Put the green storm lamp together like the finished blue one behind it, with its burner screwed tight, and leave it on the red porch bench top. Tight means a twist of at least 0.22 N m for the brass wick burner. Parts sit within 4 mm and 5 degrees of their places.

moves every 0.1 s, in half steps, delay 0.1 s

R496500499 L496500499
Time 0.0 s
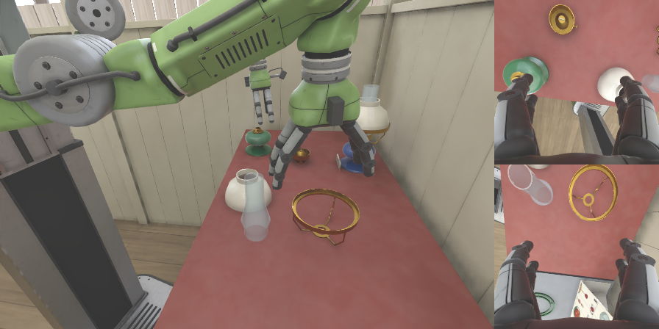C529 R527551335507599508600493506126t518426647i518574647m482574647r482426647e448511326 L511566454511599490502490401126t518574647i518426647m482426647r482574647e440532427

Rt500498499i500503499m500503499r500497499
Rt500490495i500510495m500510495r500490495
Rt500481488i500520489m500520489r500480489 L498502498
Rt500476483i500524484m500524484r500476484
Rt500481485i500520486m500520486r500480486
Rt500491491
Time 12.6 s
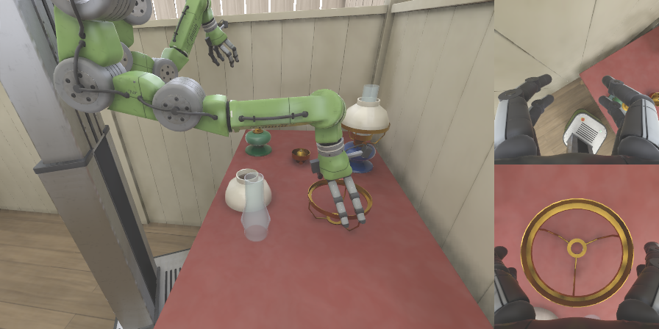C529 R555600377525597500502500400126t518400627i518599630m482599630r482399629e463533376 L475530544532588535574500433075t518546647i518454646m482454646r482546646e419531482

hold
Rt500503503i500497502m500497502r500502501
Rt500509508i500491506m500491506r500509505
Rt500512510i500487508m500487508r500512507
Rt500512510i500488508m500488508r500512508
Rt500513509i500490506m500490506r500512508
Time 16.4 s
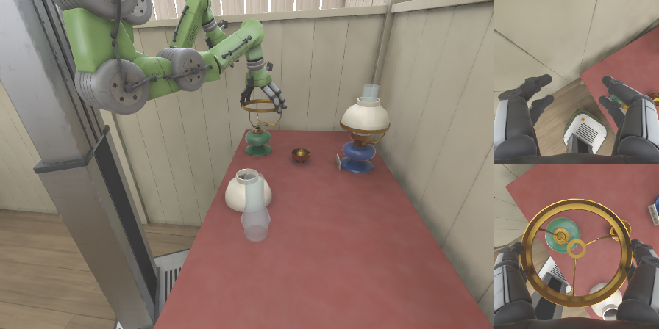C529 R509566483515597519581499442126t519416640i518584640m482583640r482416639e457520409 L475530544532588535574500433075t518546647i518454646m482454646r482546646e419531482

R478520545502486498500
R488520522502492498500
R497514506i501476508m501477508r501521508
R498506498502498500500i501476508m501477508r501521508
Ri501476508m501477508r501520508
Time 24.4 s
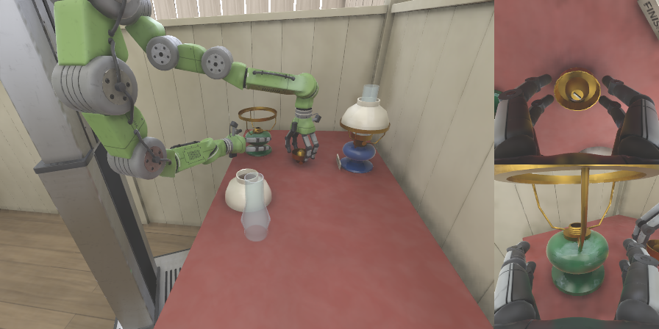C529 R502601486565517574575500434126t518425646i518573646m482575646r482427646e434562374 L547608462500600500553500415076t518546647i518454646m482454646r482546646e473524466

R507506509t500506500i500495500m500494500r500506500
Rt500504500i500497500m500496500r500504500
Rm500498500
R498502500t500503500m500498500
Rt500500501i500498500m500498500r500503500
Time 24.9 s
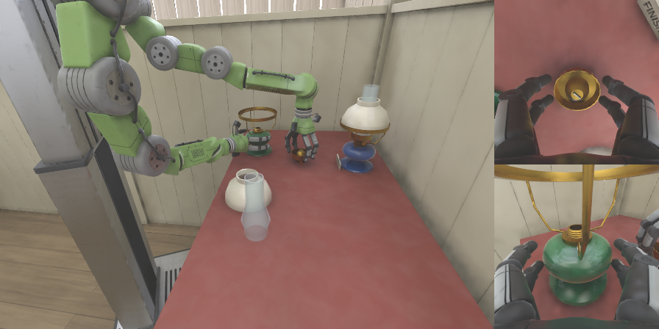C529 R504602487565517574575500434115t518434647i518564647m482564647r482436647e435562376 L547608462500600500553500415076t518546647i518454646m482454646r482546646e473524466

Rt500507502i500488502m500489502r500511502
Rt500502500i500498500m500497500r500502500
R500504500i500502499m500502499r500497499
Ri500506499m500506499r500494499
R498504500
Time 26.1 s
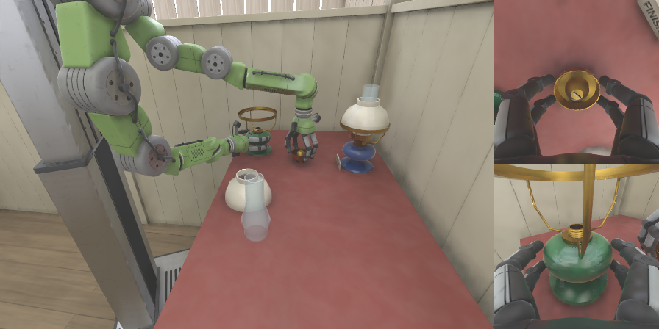C529 R504602487565517574575500434101t518442647i518560647m482559647r482442647e435562376 L547608462500600500553500415065t518541647i518460646m482460646r482540646e473524466

Rt500501500m500495500r500505500 Lt500495500i500505500m500505500r500495500
Rt500502500i500500499m500495500r500505500 Lt500500501i500505500m500505500r500495500
Rt500503500i500501500m500500501r500505500 Lt500501500i500500501m500500501r500495500
Rt500503500m500501500r500501500 Lt500493499i500508499m500508499r500492499
Rt500504500 Lt500486497i500517497m500518497r500483497
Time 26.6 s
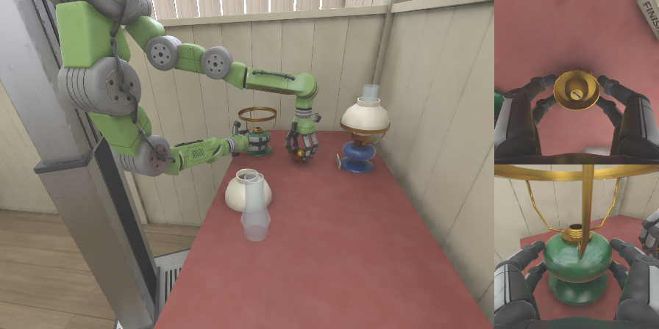C529 R504602487565517574575500434098t518445647i518559646m482557647r482447646e435562376 L547608462500600500553500415060t518538647i518462647m482462647r482536647e473524466

Lt500481496i500526494m500526494r500475494
Rt500501500i500495501m500495501r500506501 Lt500483496
Rt500508500i500484501m500484501r500516500
Rt500515500i500474500m500474500r500525499
Rt500518500i500473500m500473499r500527498
Rt500517500
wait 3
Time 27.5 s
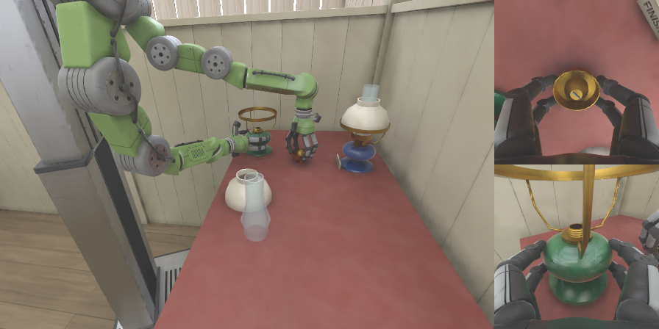C529 R504602487565517574575500434092t519447647i518556647m482554647r482449647e435562376 L547608462500600500553500415056t519536646i518464647m482464647r482535646e473524466

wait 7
L498494500
L498482500
L498464502500502500500e494494501
L497442504e491486503
L497424508500502500500e491478505
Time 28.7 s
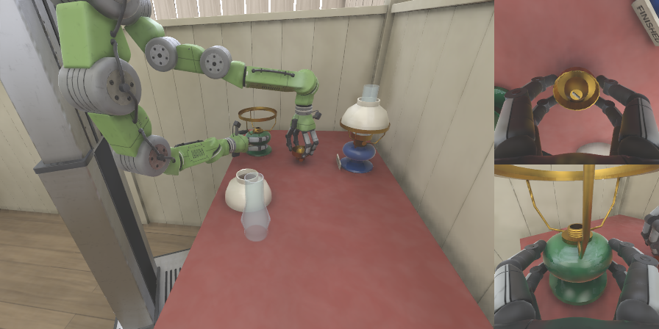C529 R504602487565517574575500434092t519447647i518556647m482554647r482449647e435561376 L547602462500600500552500415056t519536646i518464647m482464647r482535646e471523467

L496412513500504500500
L492408523500504502500
L488408535500504502500
L485414544500506502500
L479420553
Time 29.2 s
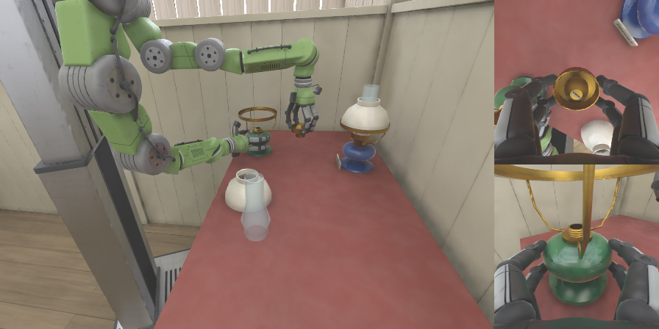C529 R504602487565517574575500434092t519447647i518556647m482554647r482449647e435561376 L545578468501600500549499413056t519536646i518464647m482464647r482535646e467515470

L470428560502504502500
L461438567502504502500
L447450566500504502500e465488527
L431462560500504502500
L418476545500504502500
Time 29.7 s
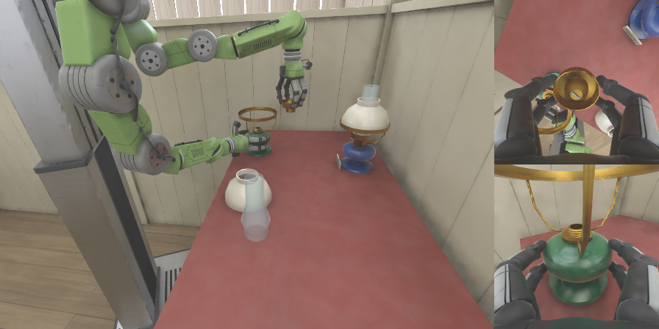C529 R504602487565517574575500434092t519447647i518556647m482554647r482449647e435561376 L535560485501600500546499411056t519536646i518464647m482464647r482535646e457512477

L408490530500504502500e428512504
L406502515502504502500e427526498
Re500500500 L410512504501504504500e432538493
Re500496500 L427516498499504504500e448538494
L452516498e468524497
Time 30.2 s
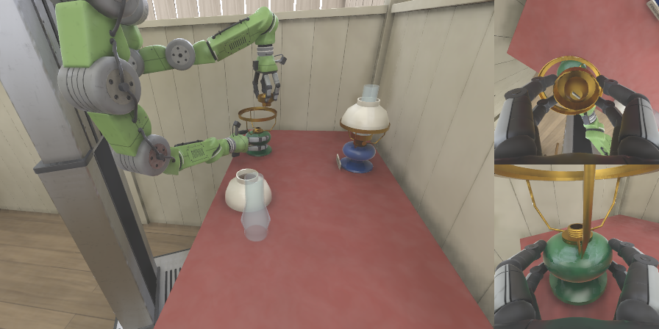C529 R504602487565517574575500434092t519448647i518556647m482554647r482449647e435561376 L511559491501600500542500409056t519536646i518464647m482464647r482535646e437521476

L474514498
L490508498
hold
hold
hold
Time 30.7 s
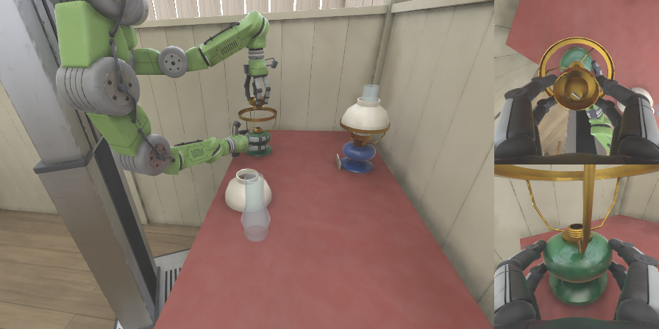C529 R504602487565517574575500434092t519447647i518556647m482554647r482449647e435561376 L507561490500600500542500409056t519536646i518464647m482464647r482535646e434522476

hold
L496502497
hold
L496502497
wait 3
L498514500
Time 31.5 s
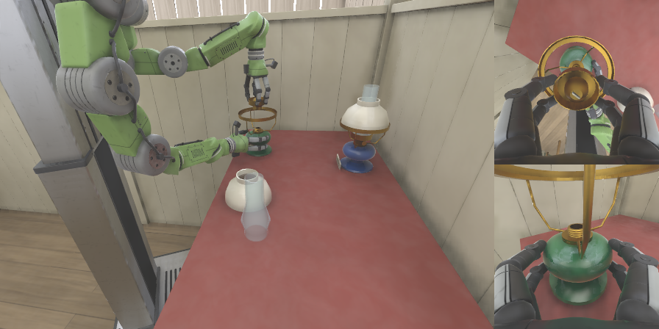C529 R504602487565517574575500434092t519447647i518556647m482554647r482449647e435561376 L506561490500600500542500409056t519536646i518464647m482464647r482535646e434522475

Ri501474500m501475500r501526498 L498528500
Ri501474500m501475500r501526498 L498542500
Ri501474500m501475500r501526498 L498552500
Ri501474500m501474500r501526498 L498558500
Rt499516500i501474500m501474500r501526498 L498556500
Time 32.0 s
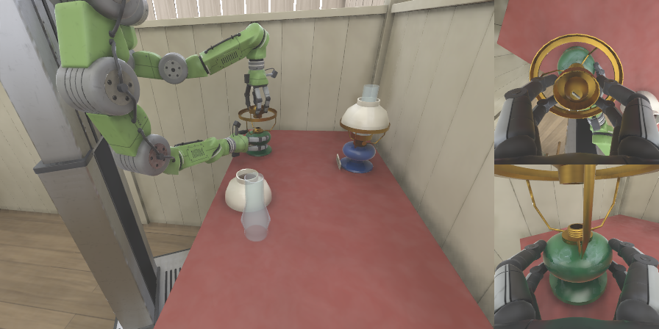C529 R504602487565517574575500434092t519448647i518556647m482554647r482449647e435561376 L506573490499600500542500409056t519536646i518464647m482464647r482535646e433529475

Ri501474500m501474499r501526498 L498548498e490514496
Ri501474500m501475499r501526498 L496538497
Ri501474500m501475499r501526498 L496528499t499484497i501525494m501524494r501476494
Ri501474500m501475499r501526498 L498518500i501525494m501524494r501476494
Ri501474500m501475499r501526498 L500508500i501525494m501524494r501476494
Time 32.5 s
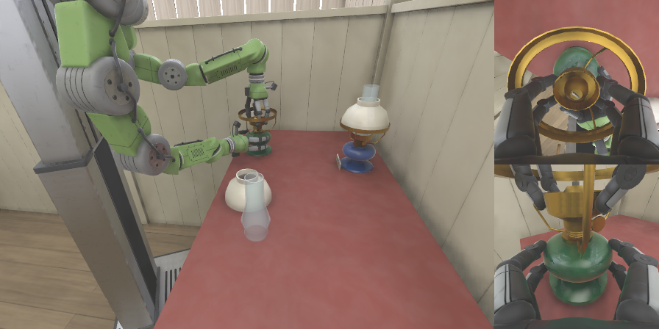C529 R504602487565517574575500434092t519447647i518556647m482554647r482449647e435561376 L506582490500600500542500409056t518536646i518464646m482464646r482535646e432533475

Ri501474500m501475499r501526498 Li501524494m501524494r501476494
Ri501474500m501474499r501526498 Li501524494m501524494r501476494
Ri501474500m501475499r501526498 Li501524494m501524494r501476494
Ri501474500m501475499r501526498 L498506498500504500500i501524495m501524495r501476494
Ri501474500m501475499r501526498 L498508498500516500500i501524495m501524495r501476494
Ri501474500m501475499r501526498 L498510498500534500500i501524495m501524495r501476494
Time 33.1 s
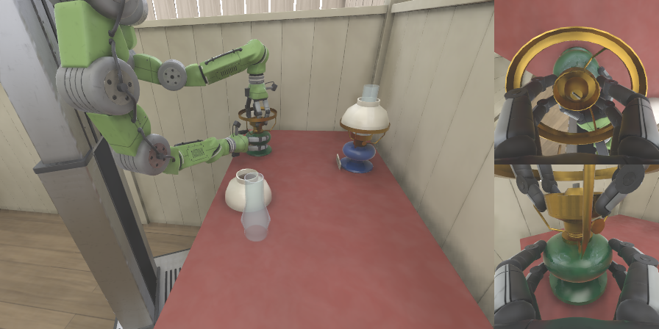C529 R504602487565517574575500434092t518447647i518556647m482554647r482449647e435561376 L506582490500600500537500407056t518536646i518464646m482464646r482535646e432533475

Ri501474500m501474499r501526498 L498510498500564500500i501524494m501524494r501476494
Ri501474500m501474499r501526498 L498510498498592500500i501524494m501524494r501476494
Ri501474500m501474499r501526498e498496498 L498508498498604500500i501524494m501524494r501477494e504520501
Ri501474500m501474499r501526498e498494498 L498508498500604500500i501524495m501524495r501477494e504522501
Ri501474500m501475499r501526498e500494498 L498508498500604500500i501524495m501524495r501477494e506518501
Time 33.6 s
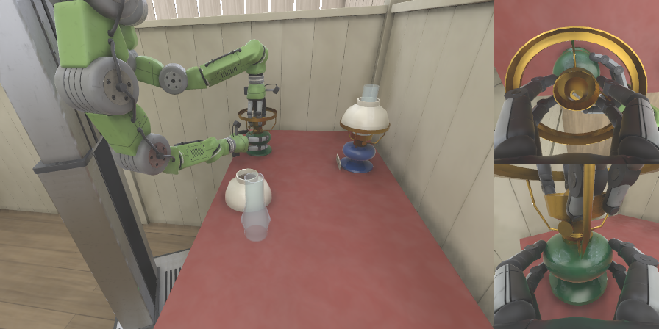C529 R504602487565517574575500434092t519447647i518556647m482554647r482449647e435561377 L506582490500600500458500409056t518536646i518464646m482464646r482535646e432538475

Ri501474500m501474499r501526498e500494498 L498508498500606500500i501524495m501524495r501477494e506516501
Ri501474500m501475499r501526498e500494498 L498508498500606500500i501524494m501524494r501477494e506516501
Ri501474500m501474499r501526498 L498508498500606502500i501524494m501524494r501477494
Ri502474500m501474499r501526498 L498508498500606502500i501524494m501524494r501477494
Ri502474500m502474499r501526498 L499508496500604500500i501524495m501524495r501476494
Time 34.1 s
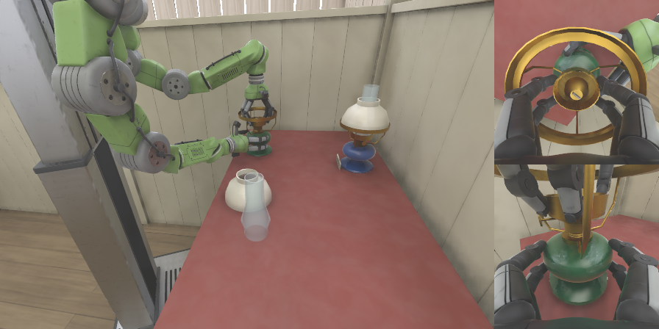C529 R504602487565517574575500434092t519447647i518556647m482554647r482449647e435560377 L506582490500600500401500486056t518536646i518464646m482464646r482535646e434542475

Ri502474500m502475499r501526498 L499508496500604500500i501524495m501524495r501476494
Ri502474500m502475499r501526498 L499508496500606500500i501524495m501523495r501477495e502500500
Ri502474500m502474499r501526498 L497508495500606502500i501524495m501524495r501477495e500492500
Ri502474500m502474499r502526498 L496508497500604502500i501524495m501523495r501476495e500496500
Ri502474500m502474499r502526498 L496506497500606500500i501524495m501524495r501476494
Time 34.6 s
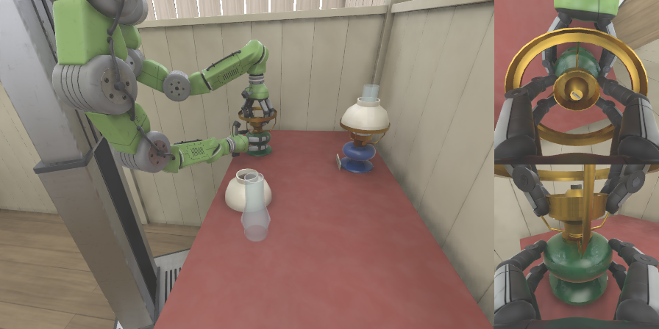C529 R504602487565517574575500434092t519447647i518556647m482554647r482449647e435560377 L507583490500600500434500575056t518536646i518464646m482464646r482535646e434543475

Ri502474500m502475499r502526498 L496506497500606500500i501524495m501523495r501476494e500498500
Ri502474500m502475499r502526498 L496506497500604500500i501524495m501524495r501476494
Ri502474500m502475499r502526498 L496506497500604500500i501524495m501524495r501476494e500498500
Ri502474500m502475499r502526498 L496506497502606500500i501524495m501524495r501476494e500494500
Ri502474500m502475499r502526498 L496506497502606500500i501524495m501524495r501476494
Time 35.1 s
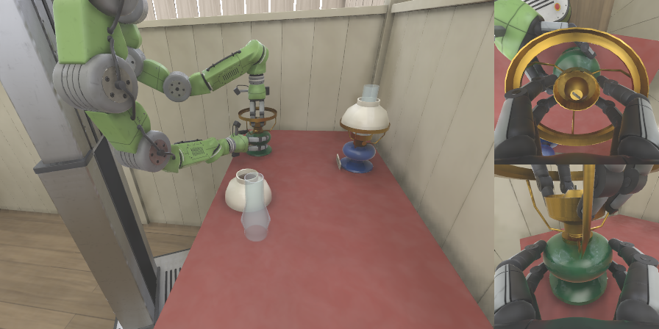C529 R504602487565517574575500434092t519447647i518556647m482554647r482449647e435559377 L507583490501600500527500596056t518536646i518464646m482464646r482535646e434543475

Ri502474500m502475499r502526498 L496506497500606500500i501524495m501524495r501476494e502500500
Ri502474500m502475499r502526498 L496506497500606500500i501524495m501523495r501476494e500494500
Ri502474500m502475499r502526498 L496506499500604500500i501524495m501523495r501476494
Ri502474500m502475499r502526498e500500498 L496506499502604500500i501524495m501523495r501476494e500500500
Ri502474500m502475499r502526498 L496506499502606500500i501524495m501524495r501476494
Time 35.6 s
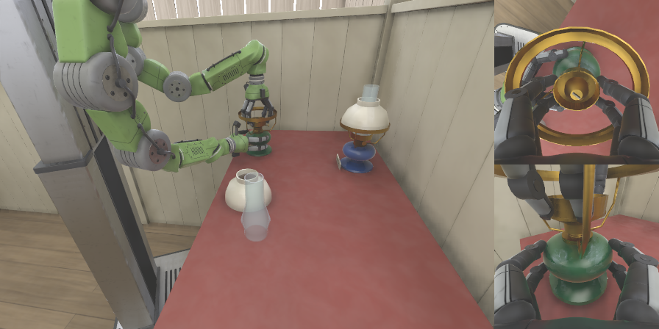C529 R504602487565517574575500434092t519447647i518556647m482554647r482449647e435559377 L507583490500600500595500530056t518536646i518464646m482464646r482535646e434543475

Rt499517500i502474500m502475499r502526498 L496506499500606500500i501524495m501524495r501476494e502502500
Ri502474500m502475499r502526498 L496504499500606500500
Ri502474500m502475499r502526498 L498504500500604500500
Ri502474500m502475500r502526498 L498504500500602500500
Ri502474500m502474500r502526498 L498504500500596500500
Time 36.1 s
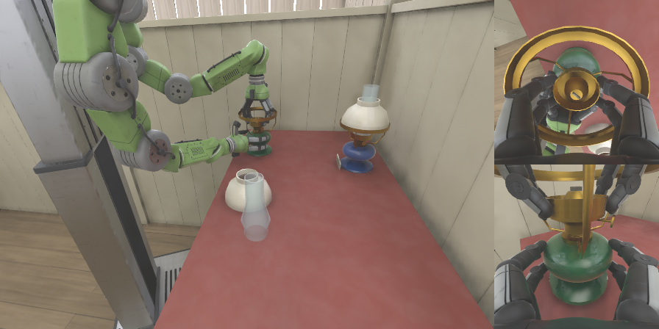C529 R504602487565517574575500434092t518448647i518556647m482554647r482449647e435559377 L506583490500600500578500437056t518536646i518464646m482464646r482535646e435546476

Ri502474500m502474499r502526498 L498504500500562498500
Ri502474500m502474499r502526498 L498504500500522498500
Ri502474500m502474499r502526498 L498504500500504500500
Ri502474500m502474499r502526498
Ri502474500m502474499r502526498 Lt500487498i501519496m501519496r501481496
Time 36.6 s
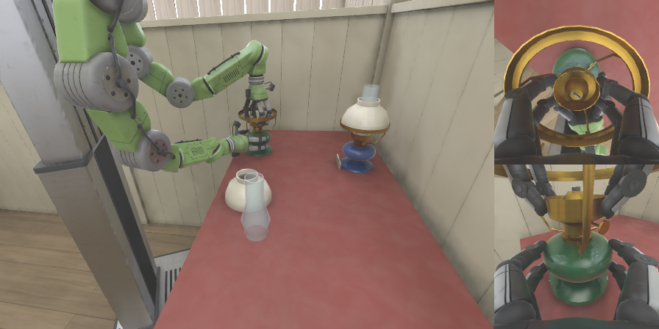C529 R504602487565517574575500434092t518448647i518556647m482554647r482449647e435559377 L506583490500600500557500418058t519537646i518463646m482464646r482536646e436549476

Ri502474500m502474499r502526498 Lt500495499i500508499m500507499r500492499
Ri502474500m502474499r502526498 Lt500501500i500499500m500499500r500501500
Ri502474500m502474499r502526498 Lt500501500i500499500m500499500r500501500
Ri502474500m502474499r502526498 Lt500502500i500498500m500498500r500501500
Ri502474500m502474499r502526498 L498502498t500502500i500498500m500498500r500502500
Ri502474500m502474499r502526498 Lt500505500i500495500m500495500r500505500
Ri502474500m502474499r502526498 Lt500506500i500492500m500493500r500509500
Ri502474500m502474499r502526498 Li500494500r500507500
Ri502474500m502474499r502526498 L500502500t500502500i500497500m500497500r500504500
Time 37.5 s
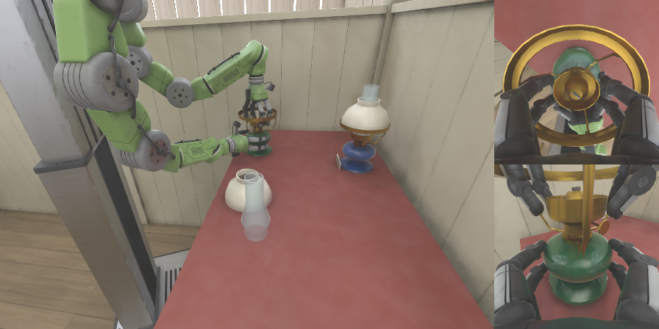C529 R504602487565517574575500434092t518448647i518556647m482554647r482449647e435559377 L506583490500600500557500418073t519545647i518455646m482456646r482544646e435549476

Ri502474500m502474499r502526498 L500502500500498500500
Ri502474500m502474499r501526498 L498490500500486500500
Ri502474500m502474499r501526498 L498478500500468500500
Ri502474500m502474499r501526498 L498484500500438500500
Ri502474500m502474499r501526498 L498496498500412500500
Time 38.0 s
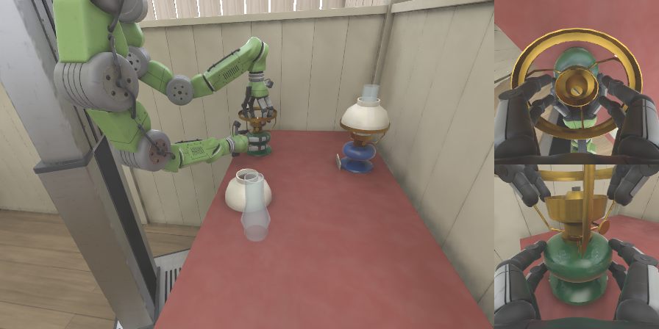C529 R504602487565517574575500434092t518448647i518556647m482554647r482449647e435559377 L506580490500600500577500436074t519545647i518455646m482455646r482545646e435545476

Ri502474500m502474499r501526498e500500498 L498502498500400500500e492466499
Ri501474500m501474499r501526498 L498502500500398500500
Ri501474500m501475499r501526498 L500500500500398500500
Ri501474500m501474499r501526498 L500502498500398500500
Ri501474500m501474499r501526498 L498502498500398500500
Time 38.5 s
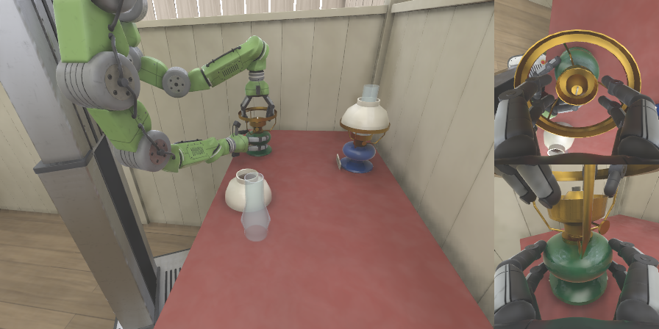C529 R504602487565517574575500434092t518448647i518556647m482554647r482449647e435559377 L506580490500600500596500527074t519545647i518455646m482455646r482545646e434538475

Ri501474500m501474499r501526498 L498502500500398498500
Ri501474500m501475499r501526498 L498500500500396498500
Ri501474500m501475499r501526498 L498502500500396500500
Ri501474500m501474499r501526498 L498502500500398500500
Ri501474500m501474499r501525498 L498502498500398500500
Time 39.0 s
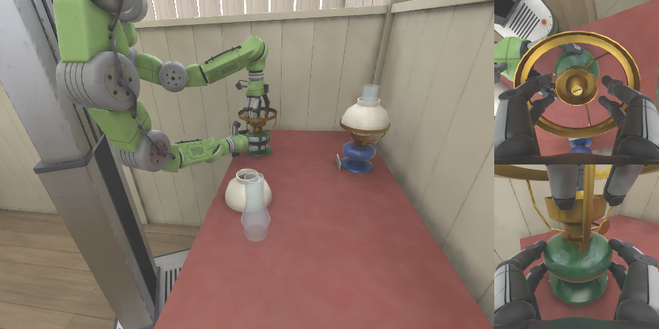C529 R504602487565517574575500434092t518448647i518556647m482554647r482449647e435559377 L506580490500600500530500595074t519545647i518455646m482455646r482545646e432533475

Ri501474500m501474499r501526498 L498500498500398500500
Ri501474500m501474499r501526498 L498500500500398500500
Ri501474500m501475499r501526498 L498500500500398500500e502488500
Ri501474500m501474499r501526498 L498502500500396500500
Ri501474500m501474499r501525498 L500502498500396500500e502494500
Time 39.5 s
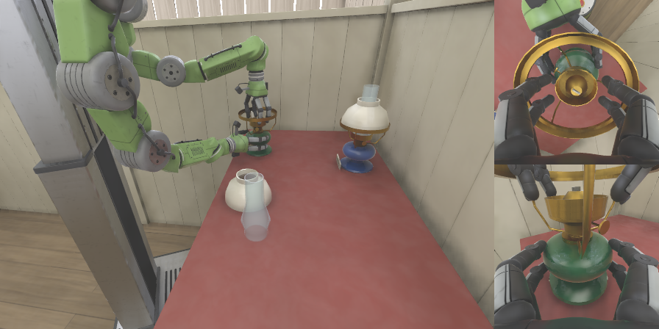C529 R504602487565517574575500434092t518448647i518556647m482554647r482449647e435559377 L506580490500600500437500577074t519545647i518455646m482455646r482545646e431529475

Ri501474500m501474499r501525498 L498502498500398500500
Ri501474500m501475499r501526498 L498502498500398500500e500496500
Ri501474500m501475499r501526498 L498500500500398500500e502498500
Ri501474500m501474499r501526498 L498500500500396500500e502500500
Ri501474500m501474499r501525498 L498500500500396498500
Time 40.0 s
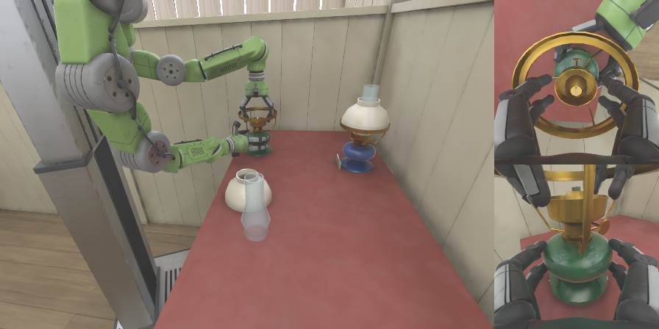C529 R504602487565517574575500434092t518448647i518556647m482554647r482449647e435560377 L506580490500600500401500490074t519545647i518455646m482455646r482545646e432529475

Ri501474500m501474499r501525498 L498502498500398498500e500498500
Ri501474500m501475499r501526498e500494500 L498502498500398500500e502500500
Ri501474500m501474499r501526498 L498502500500398500500e504500501
Ri501474500m501474499r501526498 L500500500500398500500e502498500
Ri501474500m501475499r501525498 L498502500500396500500e502498500
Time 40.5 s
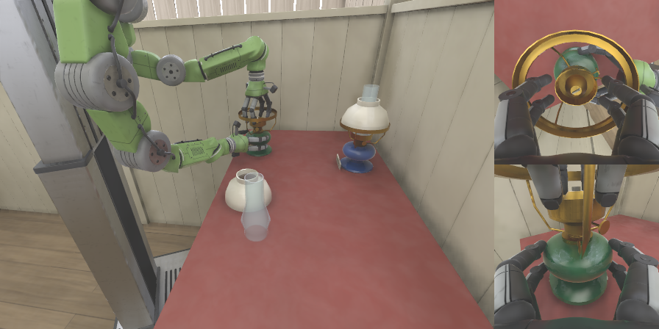C529 R504602487565517574575500434092t518448647i518556647m482554647r482449647e435559377 L506580490500600500453500412074t519545647i518455646m482455646r482545646e432529475

Ri501474500m501475499r501525498 L498500498500396500500e500496500
Ri501474500m501475499r501525498 L498502498500398500500
Ri501474500m501475499r501525498 L498502500500398498500e498490500
Ri501474500m501475499r501525498 L498500500500396498500e500498500
Ri501474500m501475499r501526498 L498502500500400500500
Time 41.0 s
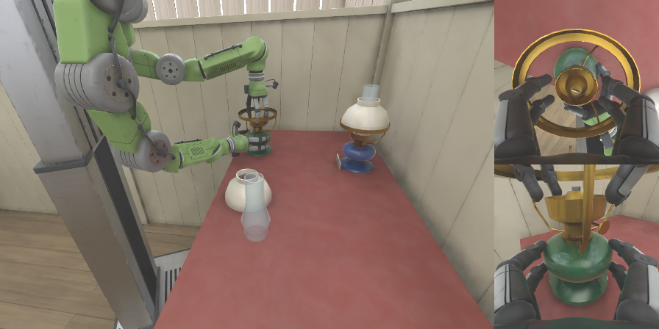C529 R504602487565517574575500434092t518448647i518556647m482554647r482449647e435560377 L506579490501600500548500413074t519545647i518455646m482455646r482545646e431528475

Ri501474500m501474499r501525498 L498512498500424500500e500476500
Ri501474500m501475499r501525498e500496500 L498518500500456500500e498464500
Ri501474500m501475499r501526498 L498514502500482500500e498474500
Ri501474500m501475499r501526498 L498506500e500492500
Ri501474500m501474499r501525498 Le500498500
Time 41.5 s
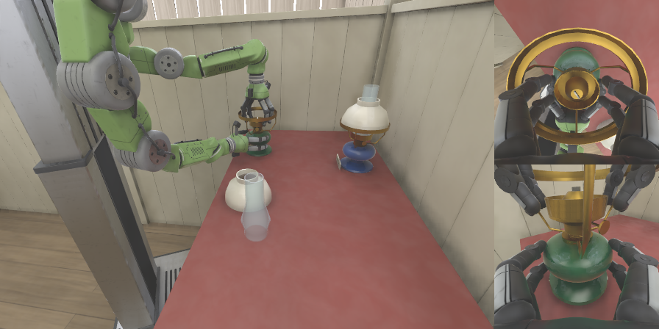C529 R504602487565517574575500434092t518448647i518556647m482554647r482449647e435559377 L506582490500600500578500438074t519545647i518455646m482455646r482545646e431523475

Ri501474500m501474499r501525498
Ri501474500m501474499r501525498 Lt500498500i500502500m500503500r500497500
Ri501474500m501475499r501526498 Lt500495500i500505500m500505500r500495500
Ri501474500m501475499r501526498 Lt500495500i500505500m500505500r500495500
Ri501474500m501475499r501525498 Lt500495500i500505500m500505500r500495500
Ri501474500m501474499r501525498 Lt500495500i500505500m500505500r500495500
Ri501474500m501474499r501525498 Lt500495500i500505500m500505500r500495500
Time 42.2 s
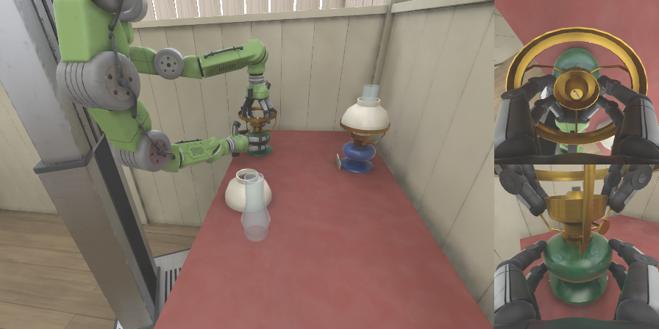C529 R504602487565517574575500434092t518448647i518556647m482554647r482449647e435559377 L506582490500600500578500437063t519539647i518460646m482461646r482540646e431524475

Ri501474500m501475499r501525498 Lt500495500i500505500m500505500r500495500
Ri501474500m501475499r501525498 Lt500499500i500501500m500501500r500499500
Ri501474500m501475499r501525498 Lt500494499i500509499m500510499r500491499
Ri501474500m501475499r501525498 Lt500487497i500519496m500519496r500482496
Ri501474500m501475499r501525498 L498502500t500482496i500525494m500526494r500475494
Ri501474500m501475499r501525498 L498506500500512500500
Ri501474500m501475499r501525498 L498510500500532500500e502514500
Ri501474500m501474499r501525498 L498510500500562500500e502516500
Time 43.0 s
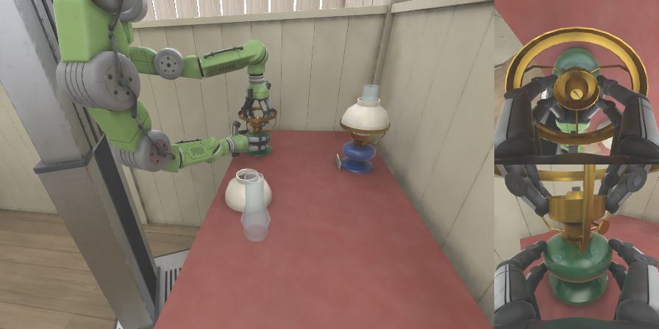C529 R504602487565517574575500434092t518448647i518556647m482554647r482449647e435560377 L506582490500600500573500432056t519536646i518464646m482464646r482536646e431525475

Ri501474500m501474499r501525498 L498508500500590500500
Ri501474500m501474499r501525498 L498508500500602500500
Ri501474500m501475499r501525498 L498508500500606500500
Ri501474500m501475499r501525498 L498508500500606500500
Ri501474500m501475499r501525498 L498508500500606500500
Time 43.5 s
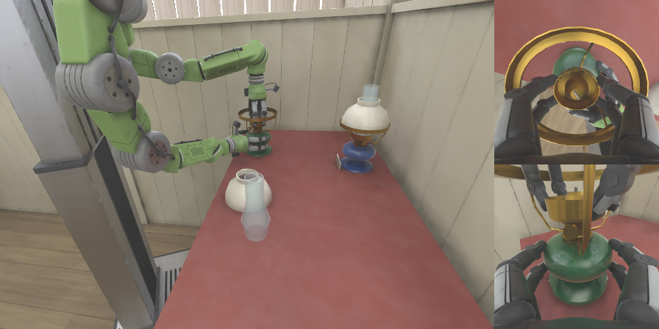C529 R504602487565517574575500434092t518448647i518556647m482554647r482449647e435560377 L506583490500600500495500400055t519536646i518464646m482464646r482536646e431529475

Ri501474500m501474499r501525498e498496498 L498508500500606500500e502522500
Ri501474500m501474499r501525498 L498508498500606500500
Ri501474500m501474499r501525498 L498508498500606500500
Ri501474500m501475499r501525498 L498508498500608500500
L498508498500606500500
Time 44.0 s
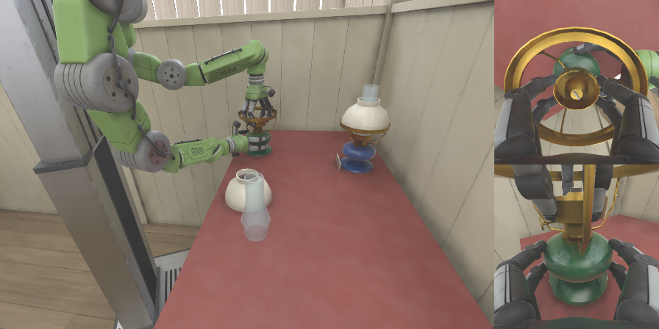C529 R504602487565517574575500434092t518448647i518556647m482554647r482449647e435560377 L506583490500600500413500450055t519536646i518464646m482464646r482536646e432534475

L498508498500606500500
Re498496498 L498508498500608500500e504522501
L498506498500606500500
L498506498500606500500
L498506498500606500500
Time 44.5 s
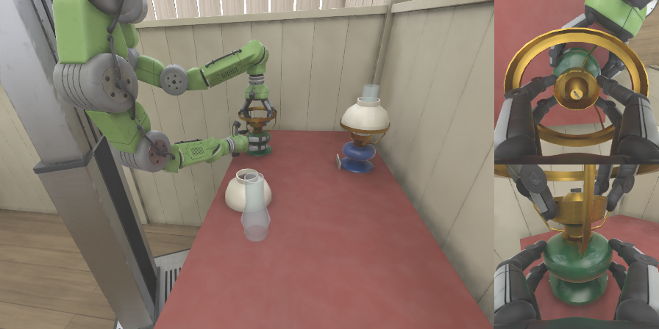C529 R504602487565517574575500434092t518448647i518556647m482554647r482449647e435559377 L507583490500600500411500546055t519536646i518464646m482464646r482536646e433538475

L498506498500606500500
L498506498500606500500
L498506500500606500500
L498506500500608500500
L496506499500608500500
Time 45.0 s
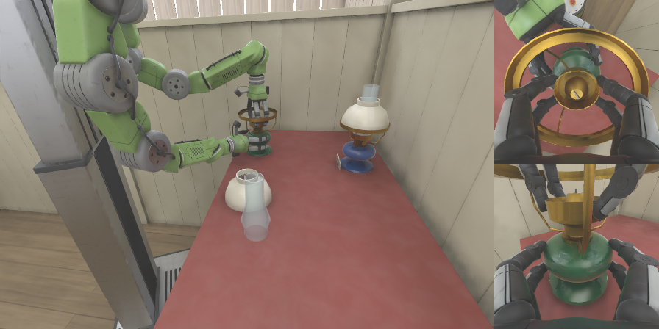C529 R504602487565517574575500434092t518448647i518556647m482554647r482449647e435559377 L507583490500600500492500600055t519536646i518464646m482464646r482535646e434542475

L498506500500606500500
L498506500500606500500e502500500
L496506499500606500500
L498506500500606500500e500500500
L498504500500606500500e500496500
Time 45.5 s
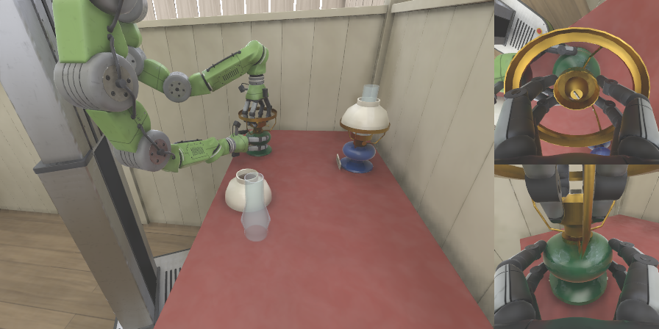C529 R504602487565517574575500434092t518447647i518556647m482554647r482449647e435559377 L507583490501600500580500560055t519536646i518464646m482464646r482535646e434544476

L498504500500606500500
L498504500500604500500e502500500
L498504500500604500500
L498504500500604500500
L498504500500600498500
